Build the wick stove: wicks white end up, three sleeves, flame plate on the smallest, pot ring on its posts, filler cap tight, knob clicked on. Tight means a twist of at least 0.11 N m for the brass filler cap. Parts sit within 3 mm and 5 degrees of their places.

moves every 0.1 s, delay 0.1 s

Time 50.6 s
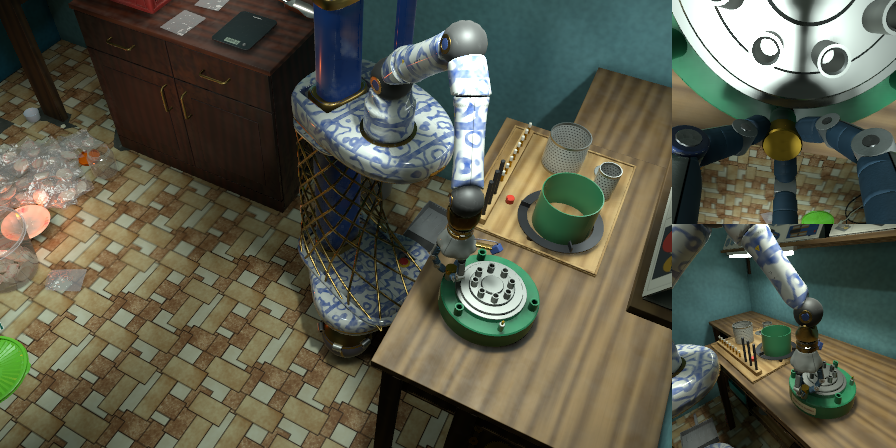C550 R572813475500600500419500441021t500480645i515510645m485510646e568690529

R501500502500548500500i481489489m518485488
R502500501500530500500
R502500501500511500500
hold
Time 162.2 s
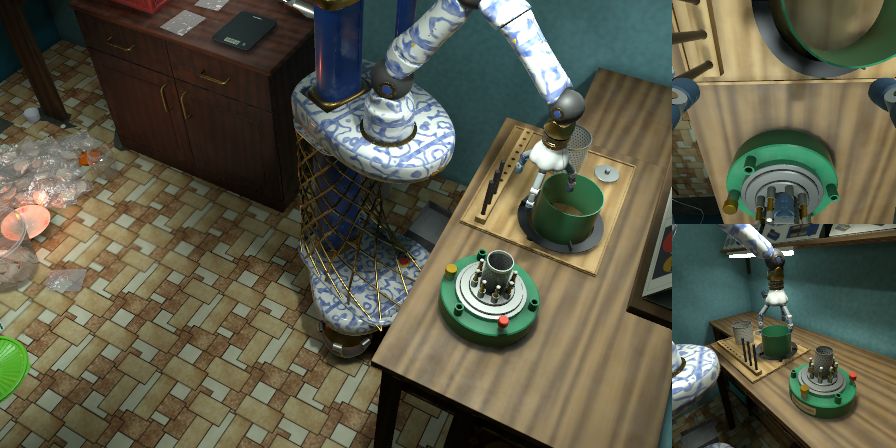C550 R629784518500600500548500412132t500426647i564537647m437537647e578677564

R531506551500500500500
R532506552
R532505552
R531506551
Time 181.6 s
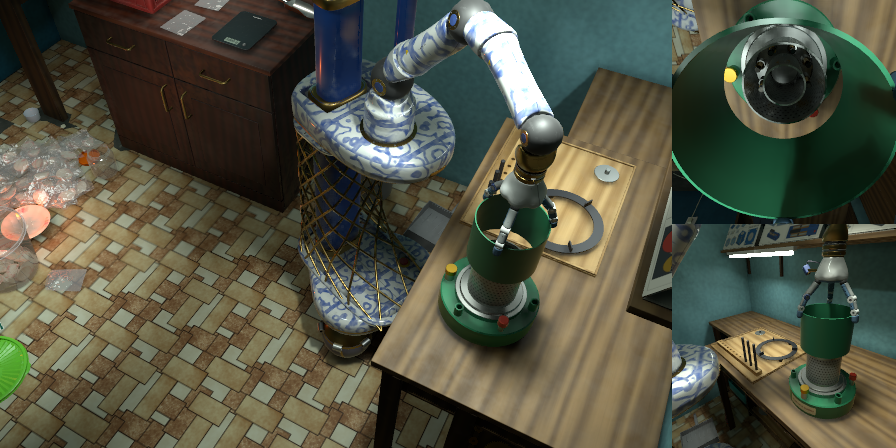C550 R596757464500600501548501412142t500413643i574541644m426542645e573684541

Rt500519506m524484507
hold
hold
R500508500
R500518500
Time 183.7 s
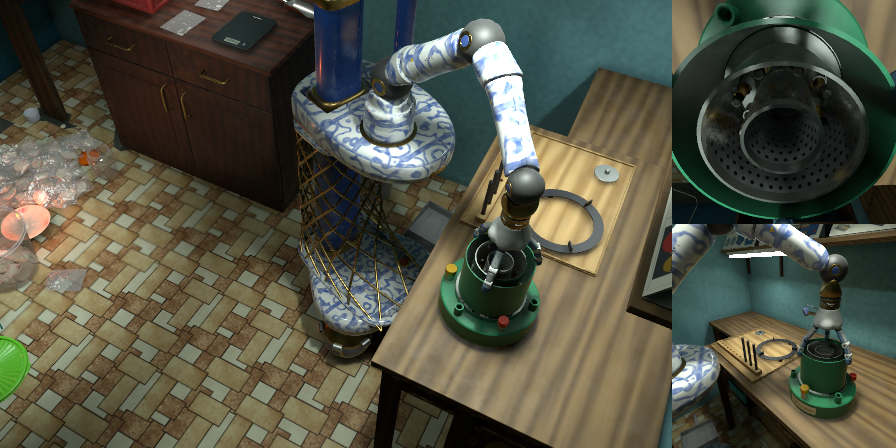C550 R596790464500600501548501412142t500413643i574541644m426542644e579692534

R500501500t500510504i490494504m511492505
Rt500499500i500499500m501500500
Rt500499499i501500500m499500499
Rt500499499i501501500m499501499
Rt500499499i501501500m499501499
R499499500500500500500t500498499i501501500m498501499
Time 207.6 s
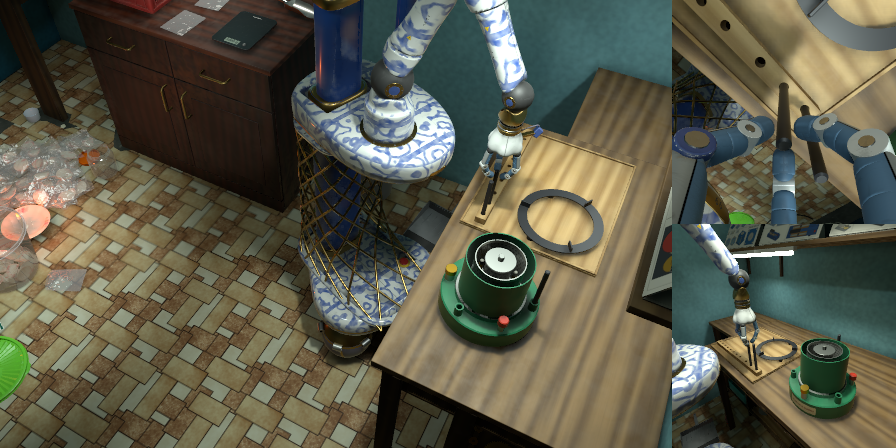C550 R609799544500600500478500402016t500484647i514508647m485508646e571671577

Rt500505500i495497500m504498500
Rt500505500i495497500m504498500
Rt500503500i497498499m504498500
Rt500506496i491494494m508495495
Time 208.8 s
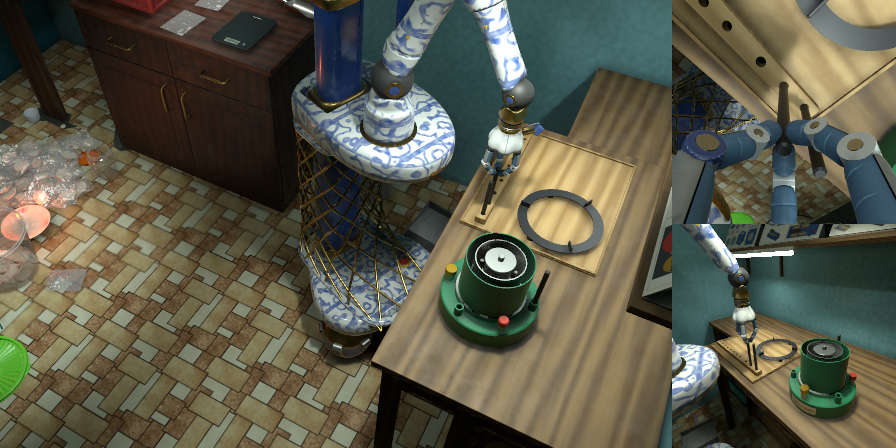C550 R609795544500600500478500402005t500489646i509505646m490506646e567670578

R502475486500506500500
R504470472500512500500
R501472457500518501500
R493479447500523501500
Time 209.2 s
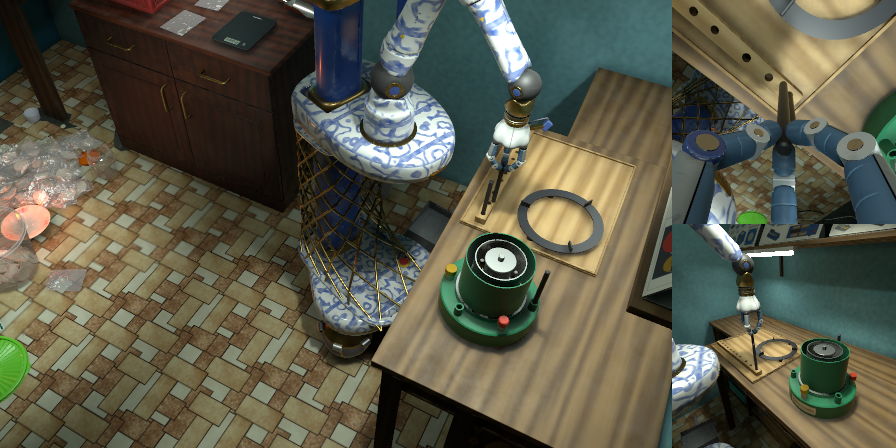C550 R610785536501600500466500406005t500489646i509505646m490506646e563669577

R481486444500525500500
R468490447500526500500
R461491450500526500500
R460491452499526501500
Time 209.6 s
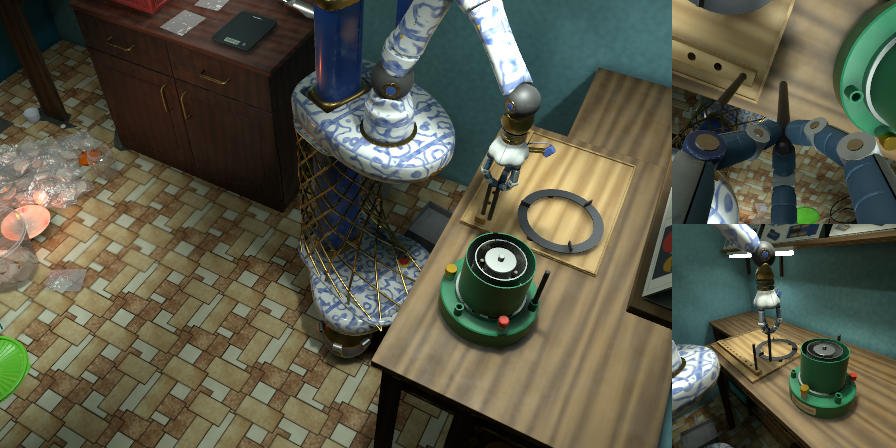C550 R600779514500600501434501425005t500489646i509505646m490506646e565670572

R461489451499525501500e510506484
R464488450499525500500
R464488450499526500500
R463489450500526501500
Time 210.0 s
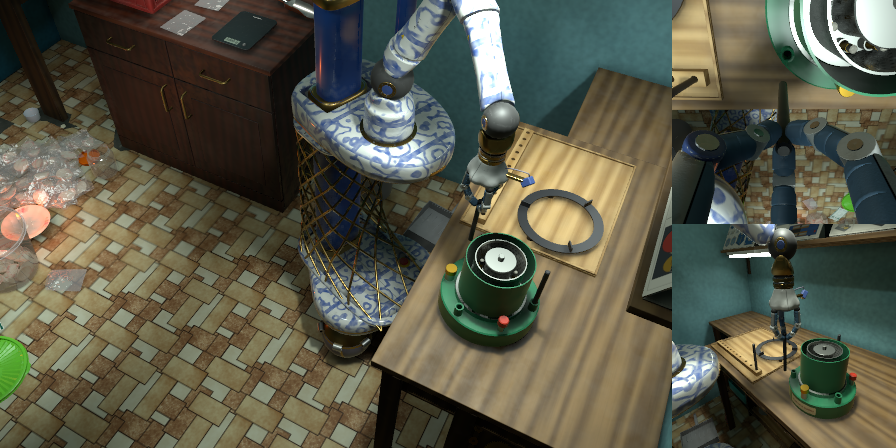C550 R584774493501600500411501454005t500489646i509505646m490506646e569672564

R464489449500525501500
R469490447499525500500
R482490444499526500500
R496493442499525500500
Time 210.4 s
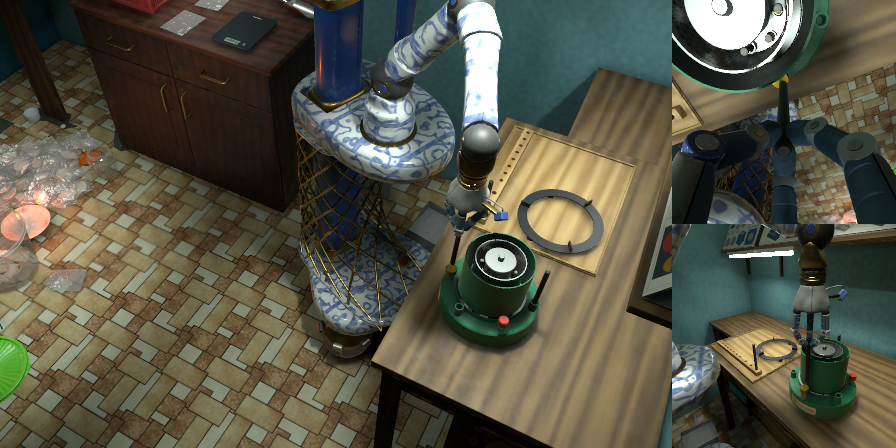C550 R570770470500600501400500491005t500489646i509505646m490506646e574680549

R508504450499522500500
R513515462499517500500
R511518478499510500500
R506517491
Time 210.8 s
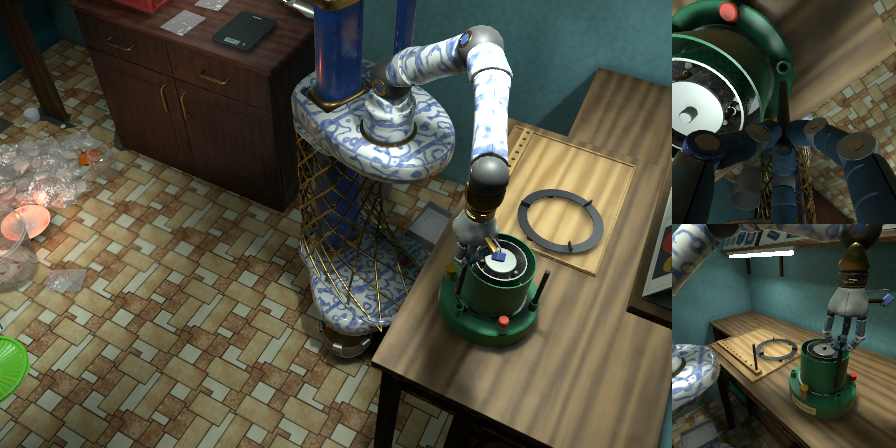C550 R573772451500600501402499520005t500489646i509505646m490506646e578694531

R503510498
R501504501m521487485
hold
hold
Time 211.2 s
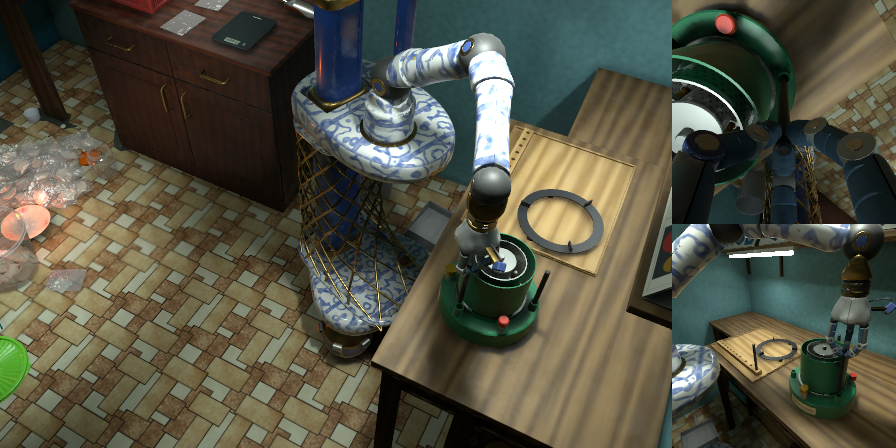C550 R574776450500600500402500521005t500489646i509505646m490506646e579697529

R500499500
hold
R500500500
R500504499498500500500
R500509497496500499500
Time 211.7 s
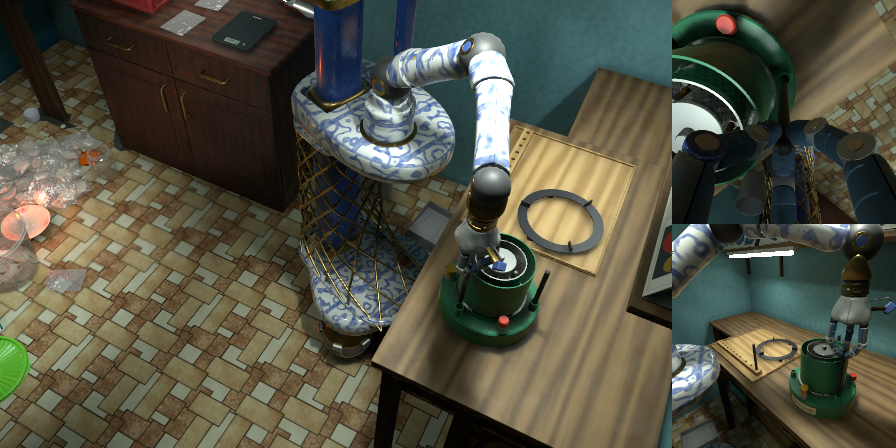C550 R574776450500600500402500521005t500489646i509505646m490506646e579697529

R501511497
R501512499
R500513500
R500516500
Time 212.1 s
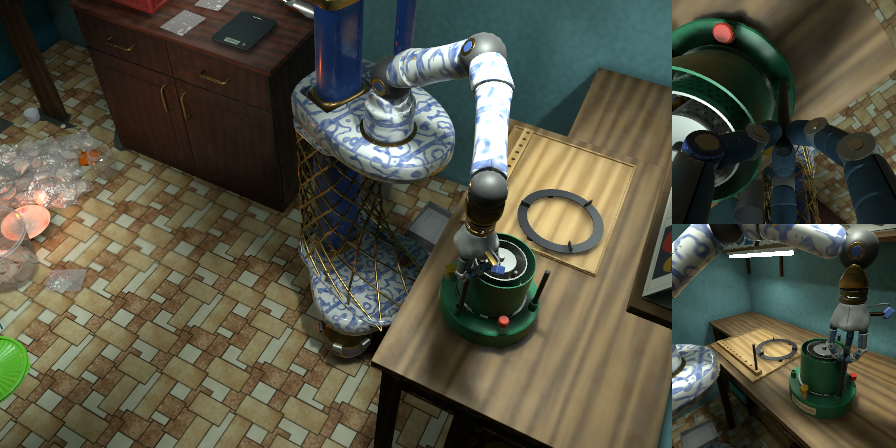C550 R574780449501600496402502521005t500490645i509505646m490506645e580697529

R501520499
R501523499
R501518500
hold
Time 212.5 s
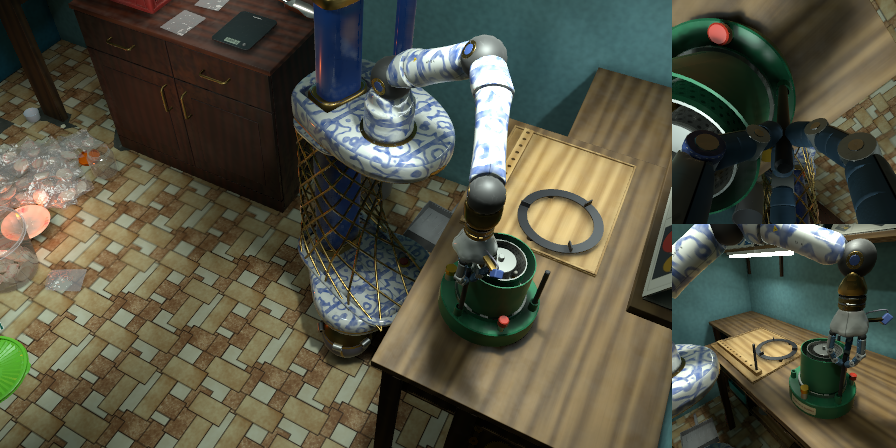C550 R574784449501600496402502521005t500490645i508505645m489505645e580698528

hold
R501510499
R501509499
R501503499
R501496499
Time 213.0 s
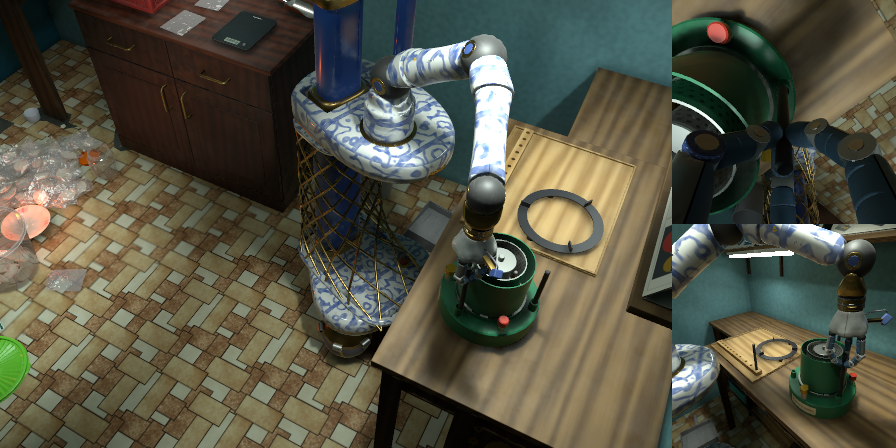C550 R574784449501600496402502521005t500490645i508505645m489505645e580698529

R500490500
R499483501
R499482501e501497504
R500485499e501498503
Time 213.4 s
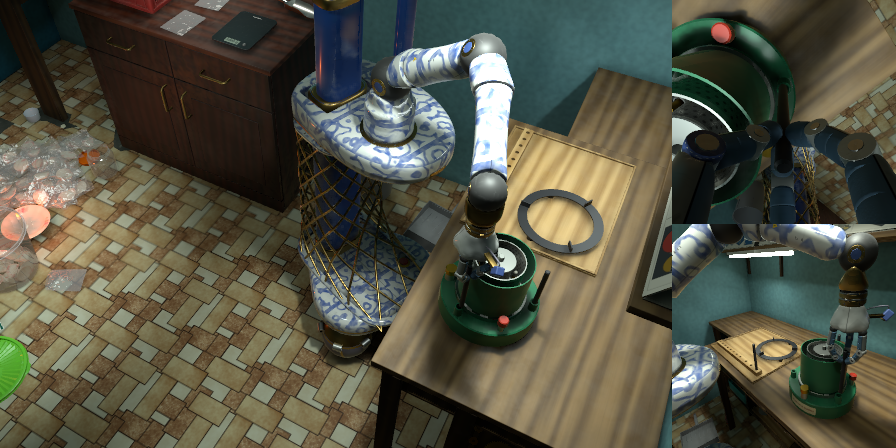C550 R574780449501600496402502521005t500490645i508505646m489505646e579697529

R501491499
R500496500
hold
Rt500517490m523489484
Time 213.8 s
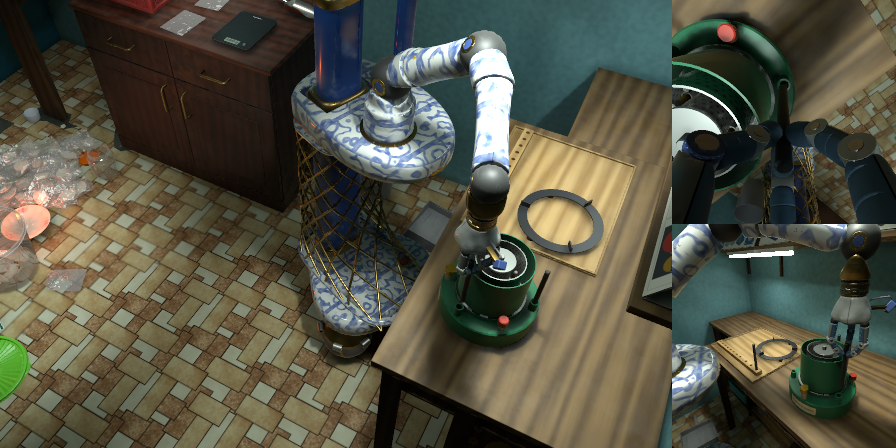C550 R574776449501600496402502521005t500490645i508505646m489505646e580696530

R500501500
R500504500
R500509499500500501500
R500512499
R500513500
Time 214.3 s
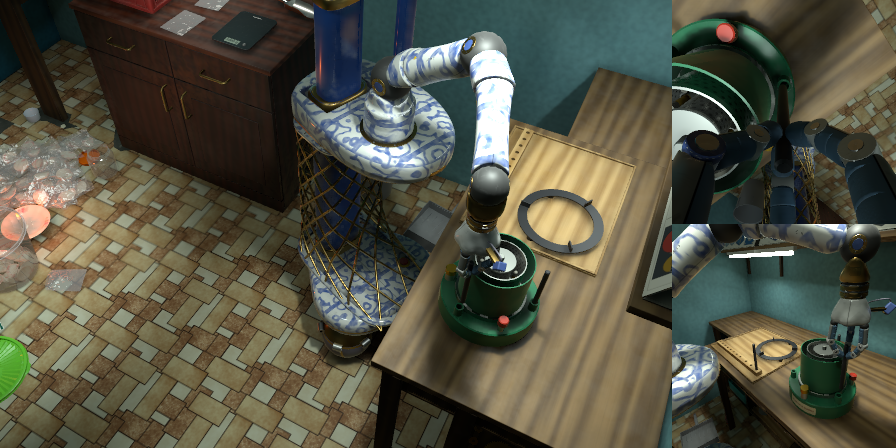C550 R574778449500600497402501521005t500490645i508505646m489505645e580697530

R500513500
R500512500
R500512500
R500511500
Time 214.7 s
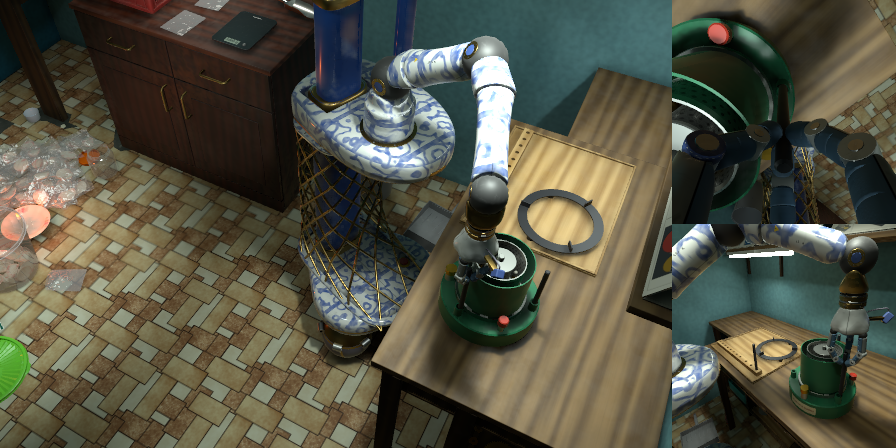C550 R574783448500600497402501521005t500490645i508505646m489505645e581699528

R500511500
hold
hold
R500502500501499500500
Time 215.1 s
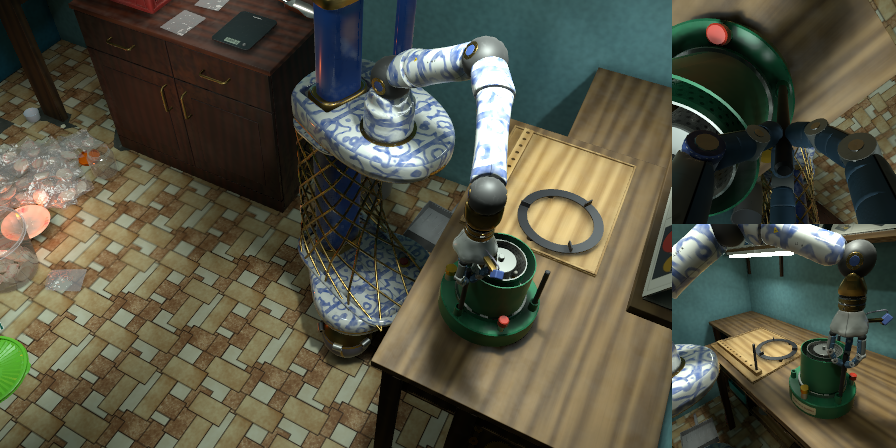C550 R574784449500600496402501521005t500490645i508506645m489505645e581699528

R500495500
R500488499500498500500
R500482500500498500500
R500482501500498500500
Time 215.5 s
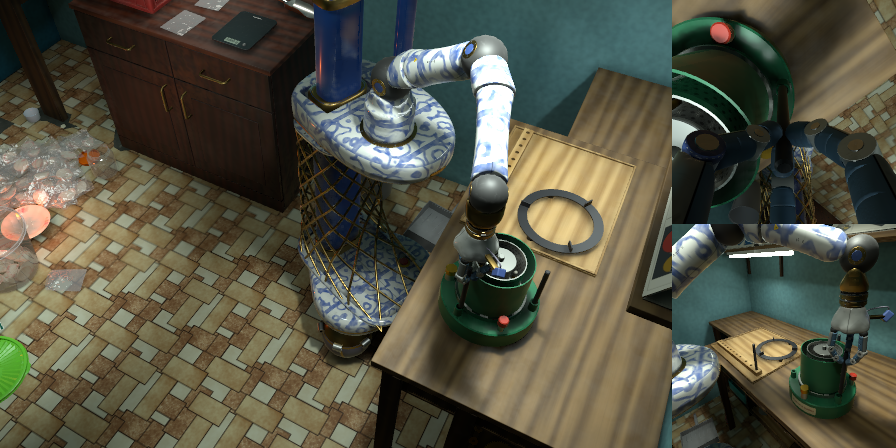C550 R574781448500600496402501519005t500490645i508506646m489505645e580698529

R499486500
R500491500501499500500
hold
hold
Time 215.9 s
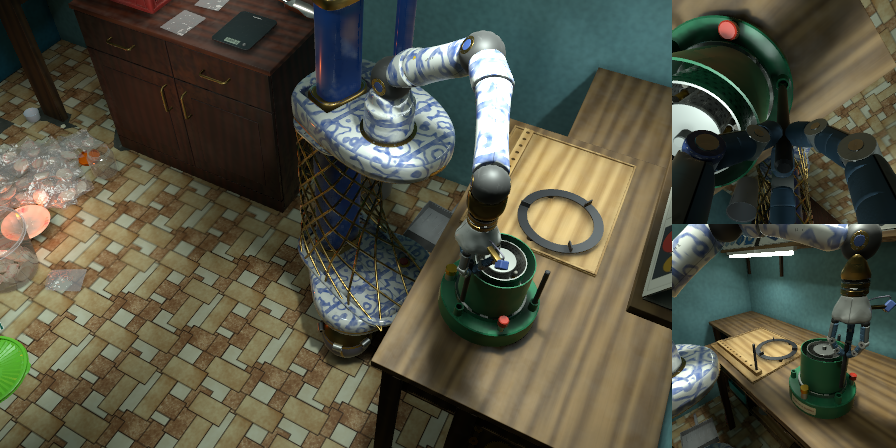C550 R574776449500600497401501517005t500490645i508506646m489505645e579696530

hold
R500505500499500500500
R500510500498500500500
R500512500
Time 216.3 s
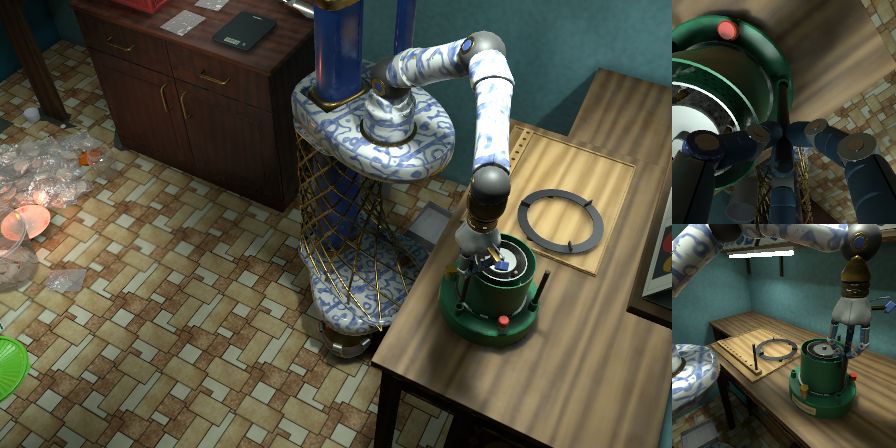C550 R574777448500600496401501517005t500490645i508506646m489505645e579696530

R500512500
R500513499
R500513500
R500513500
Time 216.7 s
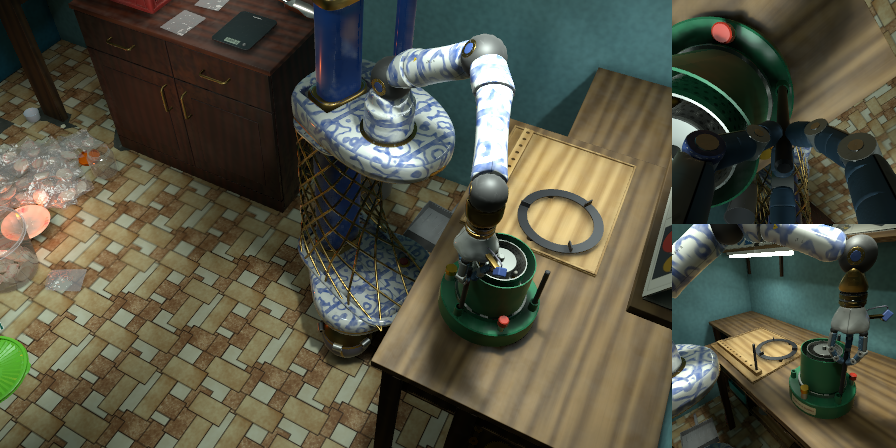C550 R574783448500600496401501517005t500490645i508506646m489505645e580698529

R500511500
R500510500
R501510500
hold
hold
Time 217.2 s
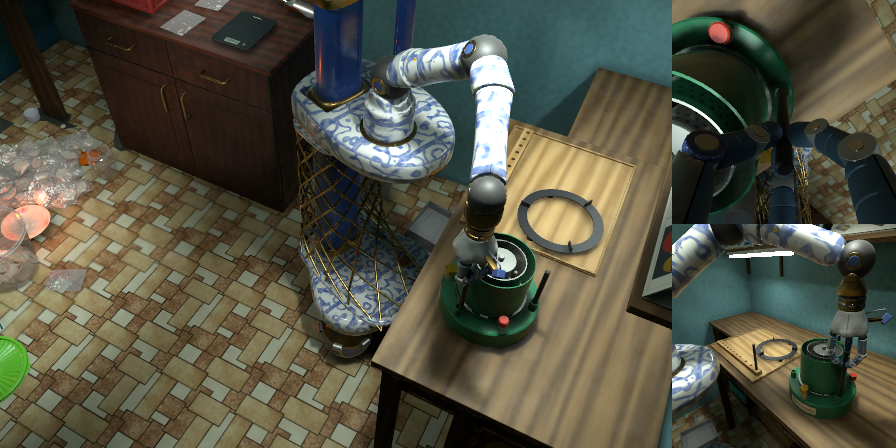C550 R574784448500600495401501517005t500490645i508506645m489505645e580698529

R500503499
R500495500
R500489500
R500483500
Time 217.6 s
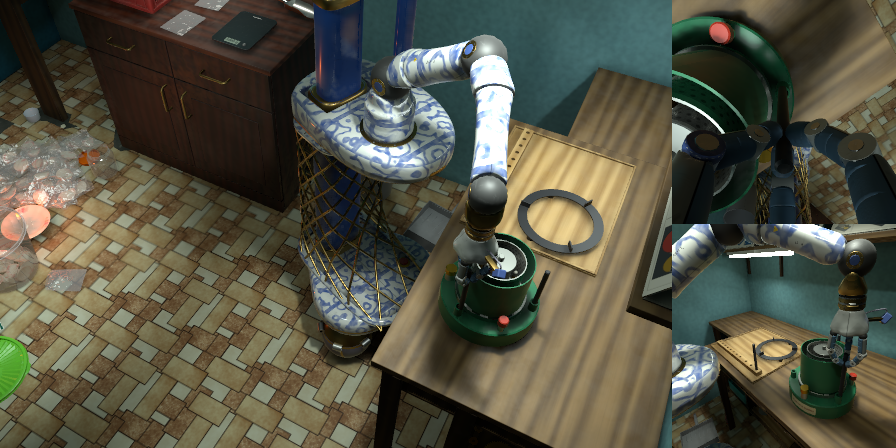C550 R574783448500600496401501517005t500490645i508506646m489505645e580698529

R500482500
R500485500
R500490500
hold
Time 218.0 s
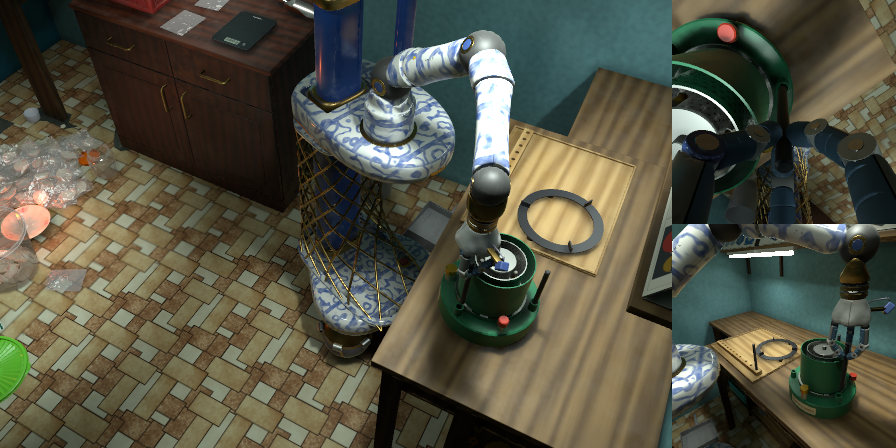C550 R574777448500600495401501517005t500490645i508506646m489505645e579696530

hold
hold
R500505500
R500510500500500501500
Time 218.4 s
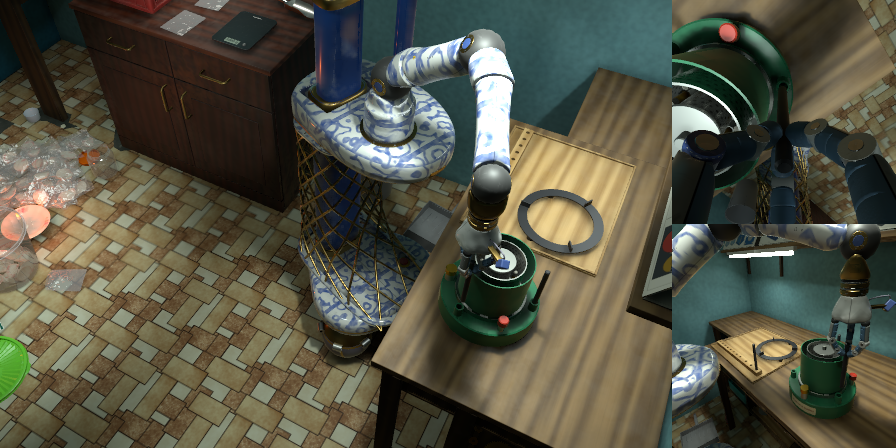C550 R574776448500600496401501517005t500490645i508506646m489505645e579695530

R500513500
R500513500e505507498
R499512500
R500512500
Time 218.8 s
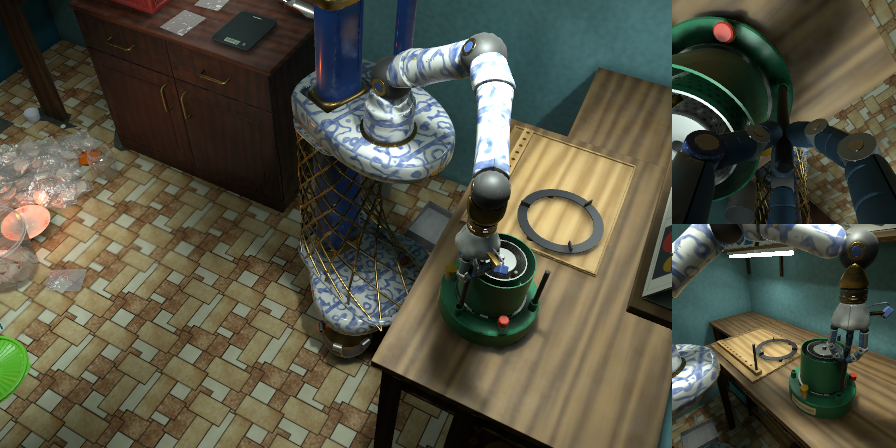C550 R574781448499600496401500517005t500490645i508506646m489505645e580698529

R500512500
R500512500
hold
R501510500
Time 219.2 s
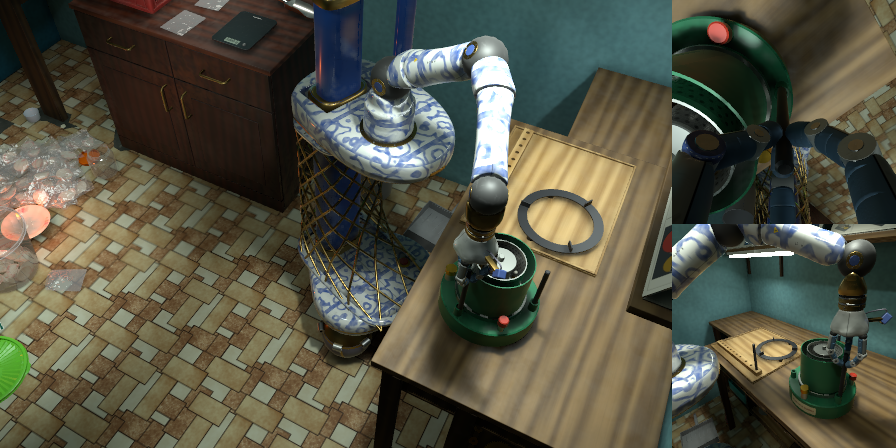C550 R574784448499600495401500517005t500490645i508506645m489505645e581699529

hold
hold
R500502500
R500495500
R500488499
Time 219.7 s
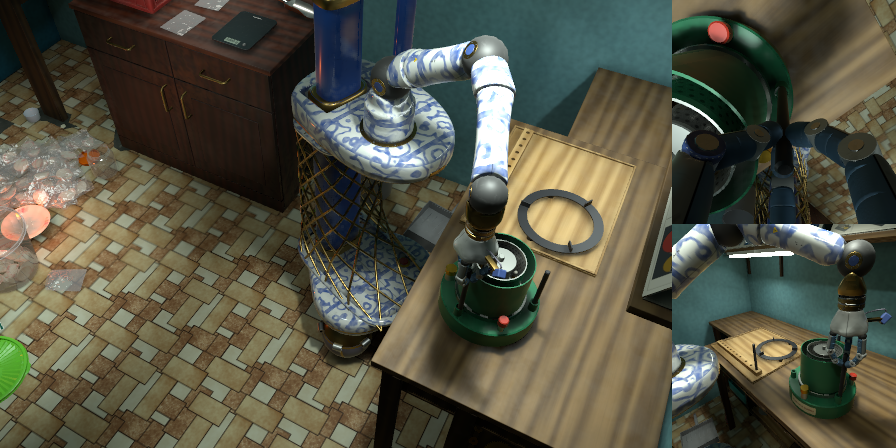C550 R574784449499600495401500517005t500490645i508506645m489505645e581699529

R500481500
R500482501
R500486500
R500492500
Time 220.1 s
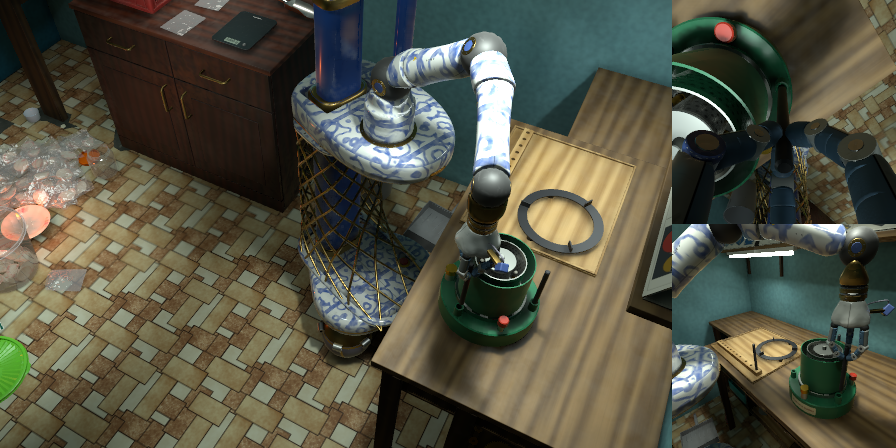C550 R574778448499600495401500517005t500490645i508506646m489505645e580697530

hold
hold
hold
R500504500499500499500
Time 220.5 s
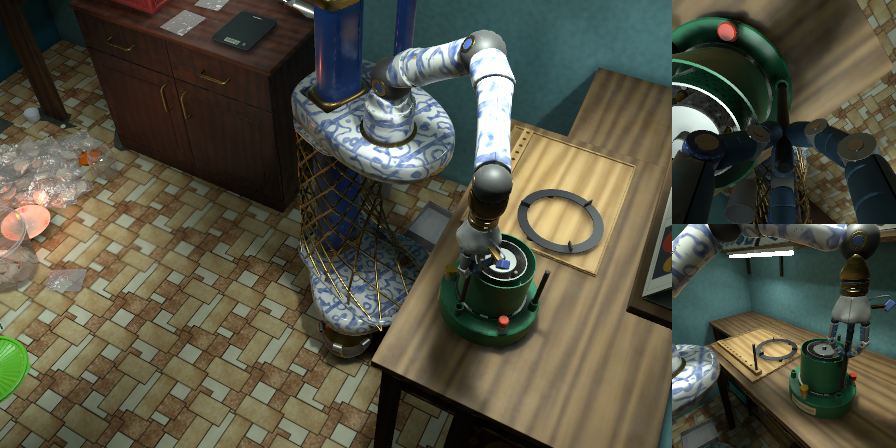C550 R574776448499600496401500517005t500490645i508506646m489505645e580696530

R500509500
R500512500
R500513499
R500513500
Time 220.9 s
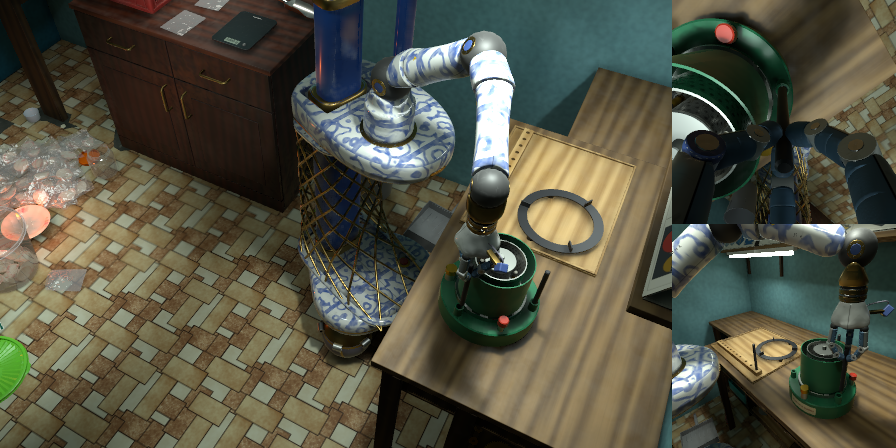C550 R574780448500600495401501517005t500490645i508506646m489505645e580697530

R500513501
R500512500
R500511500
R500510500
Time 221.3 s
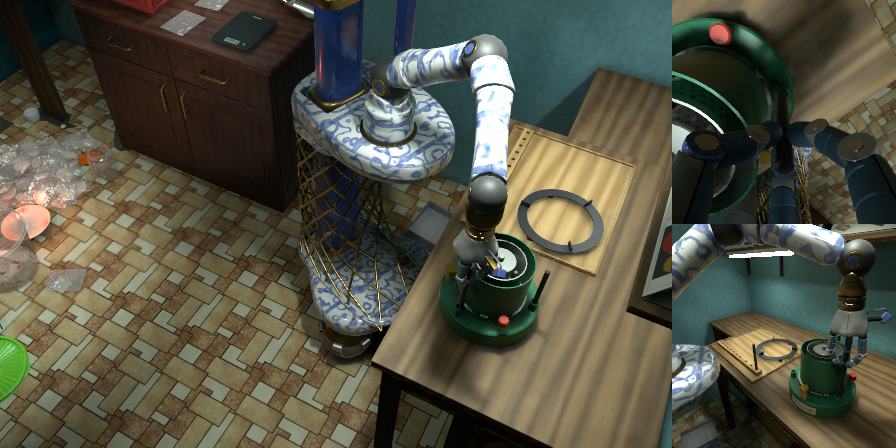C550 R574784448500600494401501517005t500490645i508506645m489505645e580698529

hold
hold
R500507499501506500500
R500504499502511501500
R501501499502513501500
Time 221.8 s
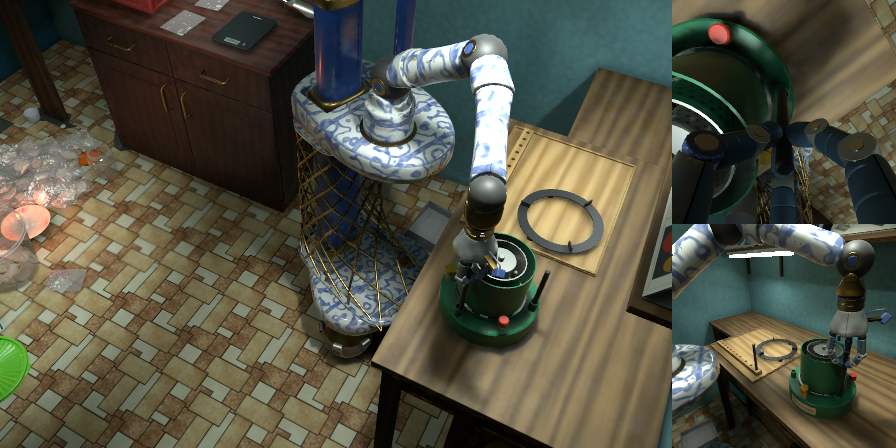C550 R574784448500600494402501520005t500490645i508505645m489505645e581698529

R501499500501513501500
R499498502501514500500
R498498503501513500500
R498498502501508500500
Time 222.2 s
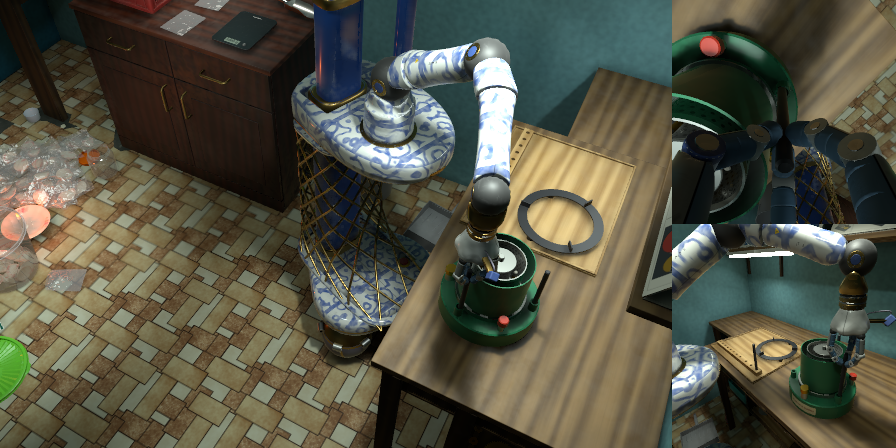C550 R574783448498600496408500538005t500490645i508505646m489505645e582700529

hold
hold
hold
R500503500
R500507500
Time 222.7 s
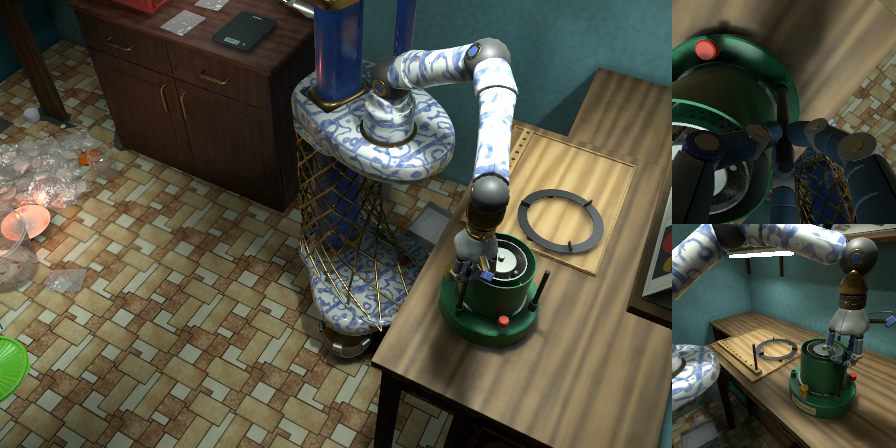C550 R574783449498600497411500545005t500490645i508505646m489505645e582700529

R500511500
R500513500
R500514500
R500513500e506507498
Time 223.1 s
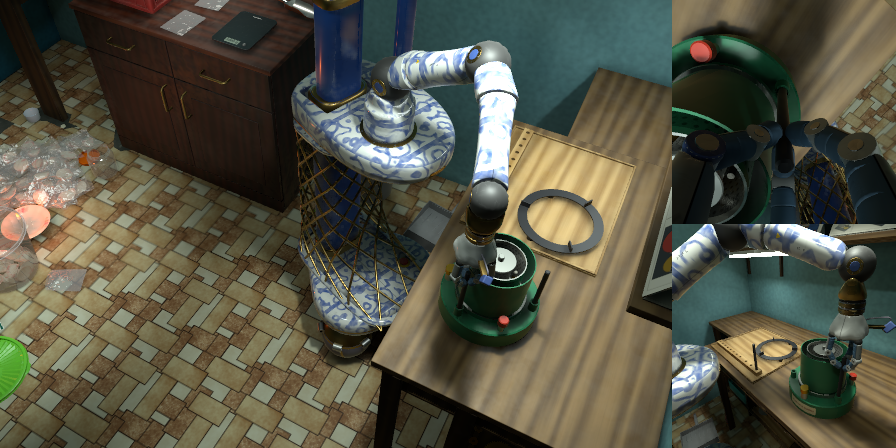C550 R574787449498600497411500545005t500490645i508505646m489505645e583701528

R500508500e505505499
hold
hold
hold
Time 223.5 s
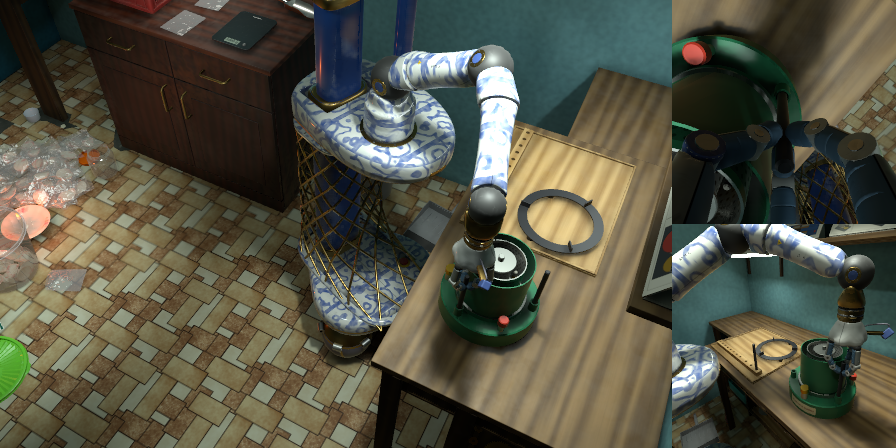C550 R574791449498600497411500545005t500490645i508505646m489505645e584703527

Rt500513493i482490488m517490489
Rt500504498i494496497m506497497
Rt500499500i501500500m500501500
Rt500499500i501501500m499501500
Rt500498500i501501500m499501500
Ri501501500
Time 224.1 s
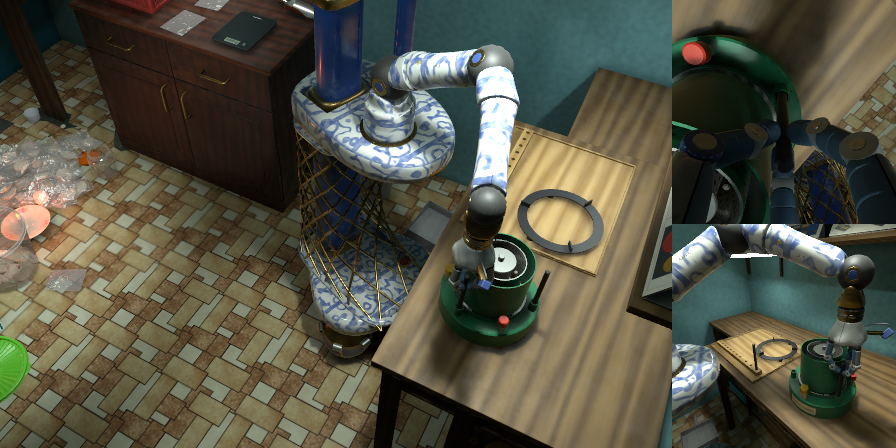C550 R574791449498600497411500545009t500488646i510506646m488506646e584703527

hold
hold
R500498500t500499500m499501500
R500490500
R500481500i502501500
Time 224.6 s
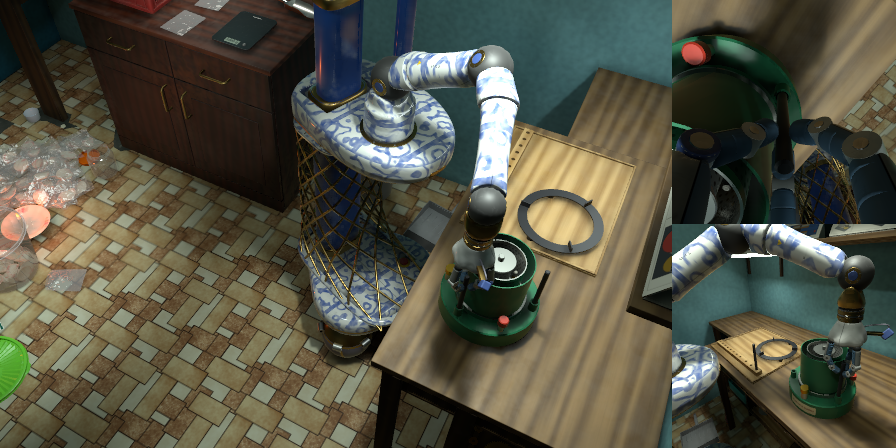C550 R574791449498600497411500545011t500486646i511507646m487507645e584703527

R500475500t500498500i503501500
R500473503t500496500i505502500m498501500
R504473514500496501500t500495501m497502501
R509474528500490501500i504502501
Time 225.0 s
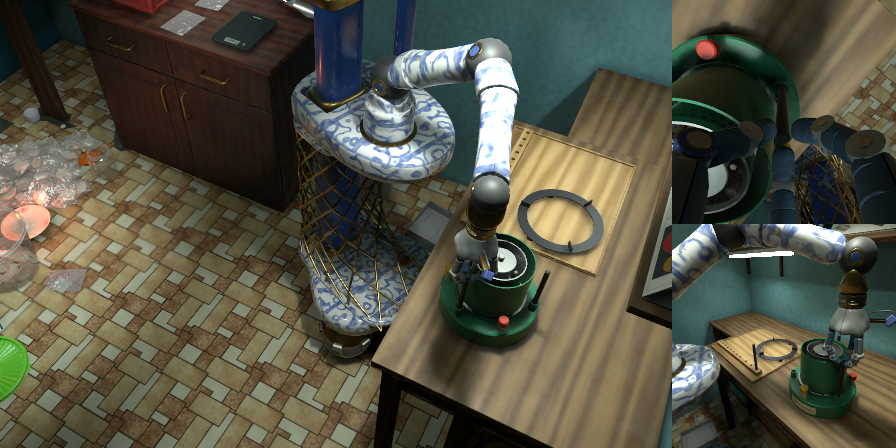C550 R574781449498600497411500545015t500484646i513508646m486508646e583699529

R514483542501483500500
R517493551502479500500i501501500
R519501554502477500500
R520506556501476501500
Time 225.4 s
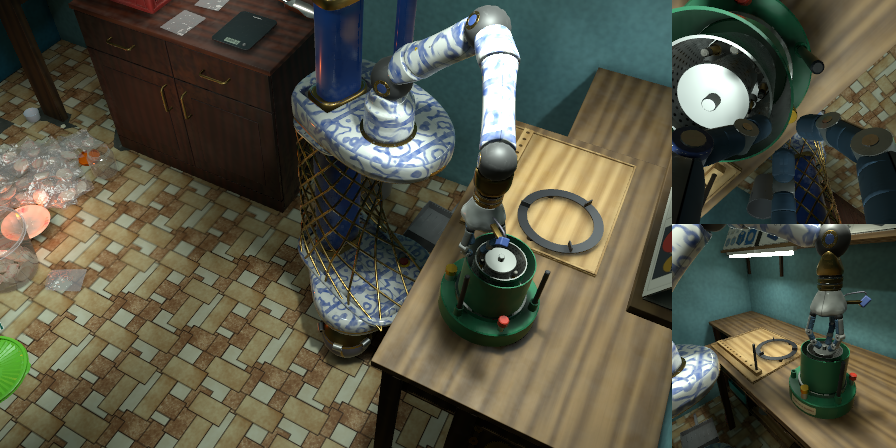C550 R580774468499600497402499520022t500481647i517510647m483509646e582684549

R519509556501476501500
R519509556502476500500
R519509555502476500500
R519508555502476500500
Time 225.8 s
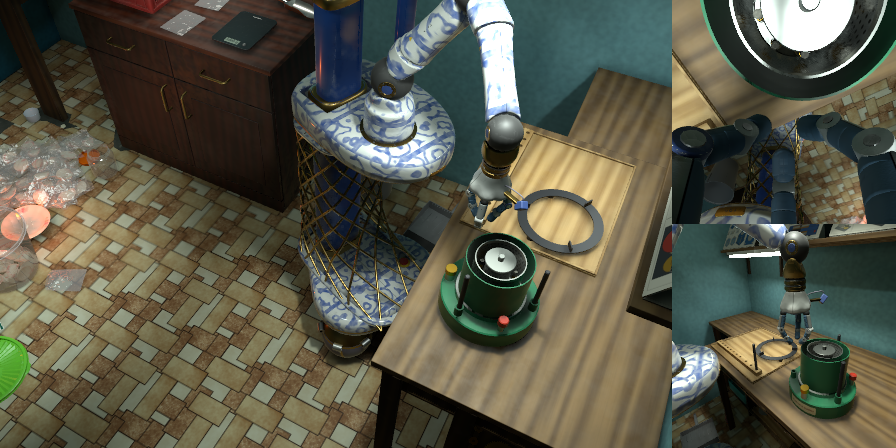C550 R587777489499600497401499490022t500481647i516510646m483509646e577677562

R519508556502477500500e480487527
R518508556501477500500
R518510555501477500500
R518511553502477500500
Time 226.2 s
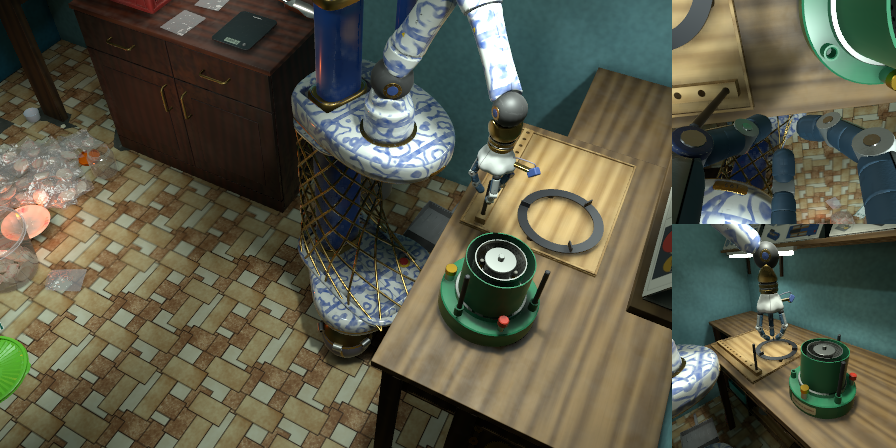C550 R595781512500600498410499456022t500481647i516510646m483509646e568671573

R516515546502480500500
R513518537501484500500
R508518523501491500500
R504516511
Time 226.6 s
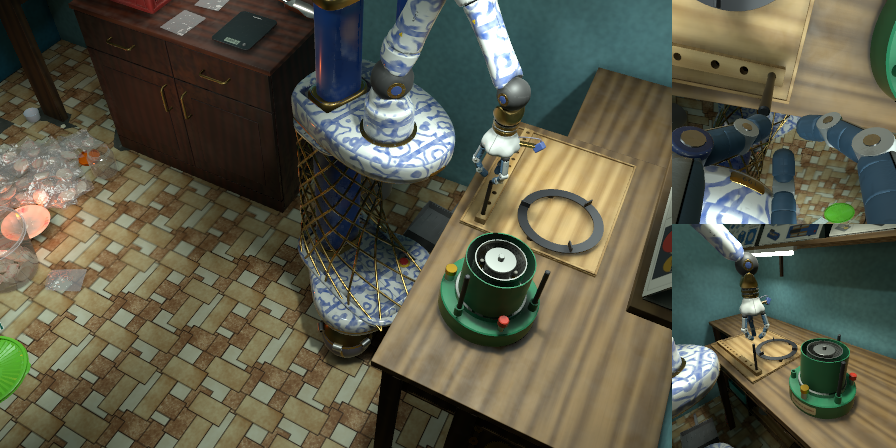C550 R602787532500600499427499432022t500481647i516510646m483509646e564669578

R501510503
hold
hold
hold
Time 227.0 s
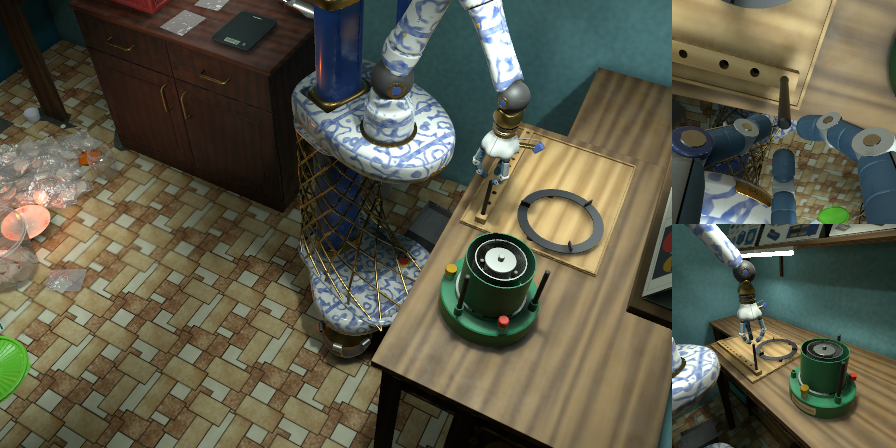C550 R603791535500600500429500430022t500481647i516510646m483509646e567670578

hold
R501507500
R501514500
R501516500
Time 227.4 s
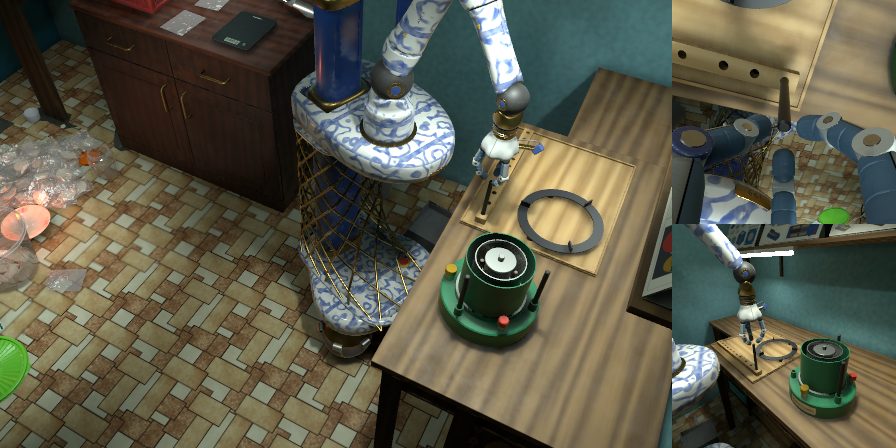C550 R603793535500600500429500430022t500481647i516510646m483509646e568670578

R500514500t500503500i498499500m502499500
R500510500t500505500i496497500m504498500
R500506500t500506500
Rt500506500i496497500m504498500
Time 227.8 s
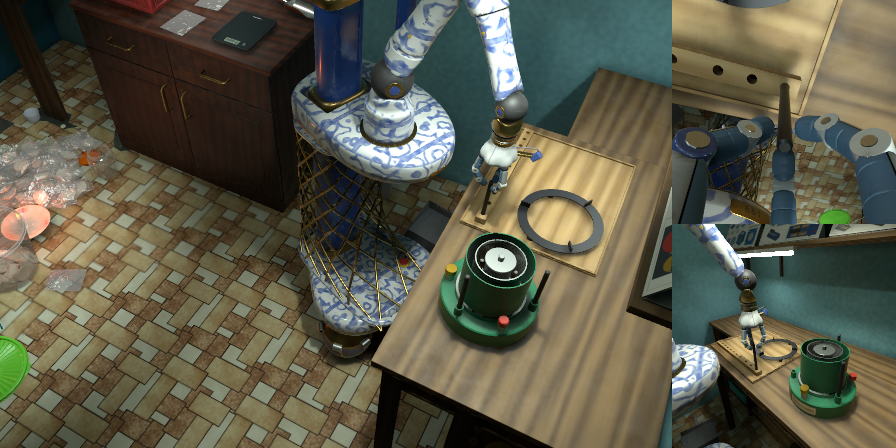C550 R603799535500600500429500430017t500484647i514509646m485508647e574673577

Rt500505500i496498500m504498500
R500500500t500506500i496498500m504498500
Rt500506500i496497500m504498500
Rt500505497i495497497m506497497
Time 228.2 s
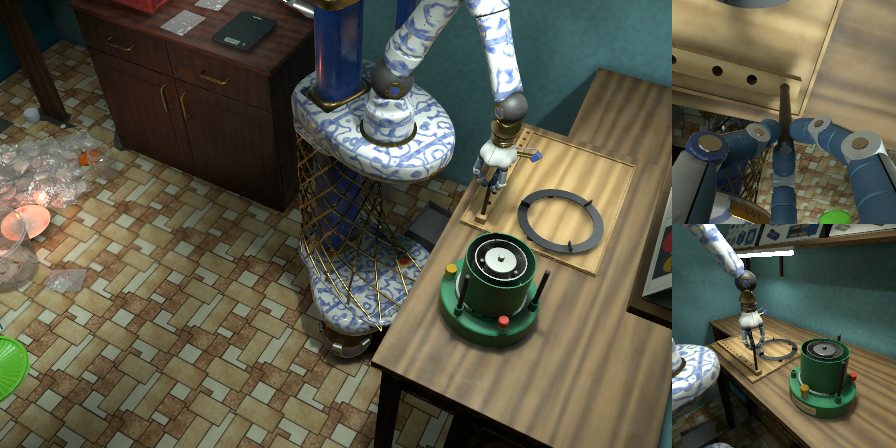C550 R603799535500600500428500430009t500489647i511507647m488507647e574673577

Rt500511493i486491490m515491490
Rt500517488i478487483m522486483
Rt500518489i477487483m523486483
R500499500t500518489m522487484
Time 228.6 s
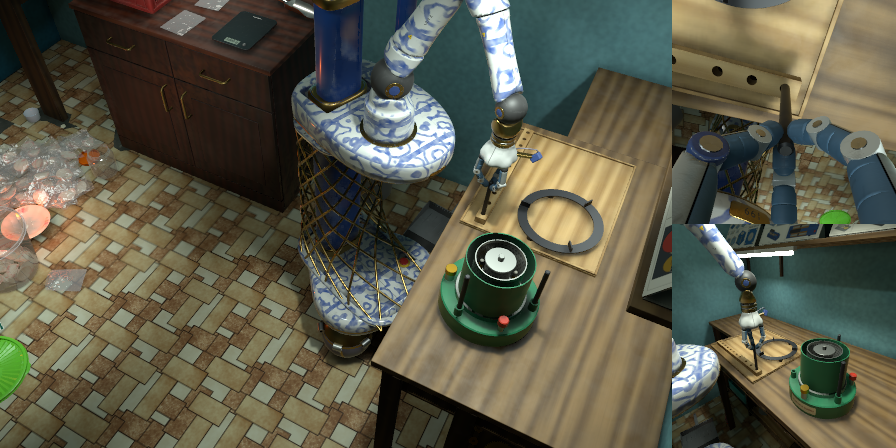C550 R603799535500600500428500430005t500491646i510506646m490506646e574673577

R500494500
R499488500
R499484500
R499482498
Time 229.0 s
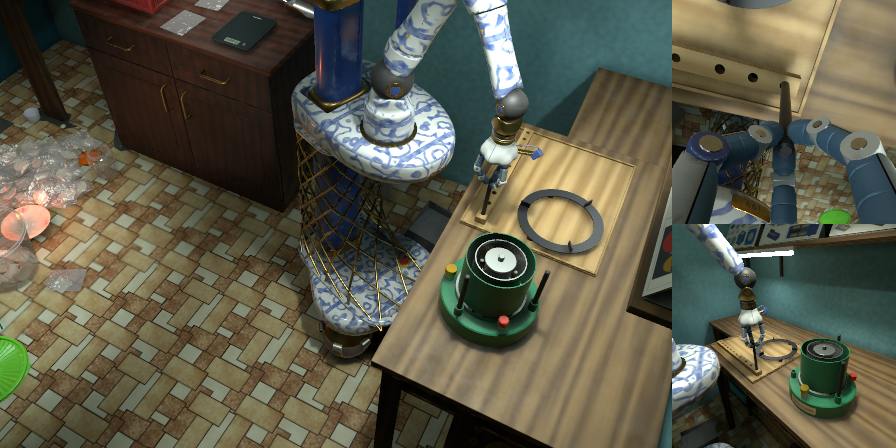C550 R603796535500600500428500430005t500491646i510506646m490506646e572672577

R498475490500496500500
R496469480500491500500
R493469467500485500500
R492473456500481501500
